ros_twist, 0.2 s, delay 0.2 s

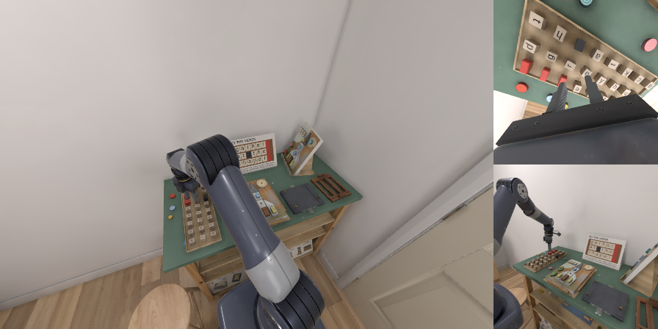R 569 199 75, -6 -1 -100, -71 -70 5, 37. Base. Camera 21 125 702, 71 -27 -65, -35 -94 0

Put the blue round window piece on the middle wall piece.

twist: {linear: {x: 0.022, y: 0.094, z: 0.001}, angular: {x: 0.05, y: -0.05, z: 0.74}}
gripper: {position: 0.037}
cmd_vel: {linear: {x: 0.000, y: 0.000}, angular: {z: 0.00}}
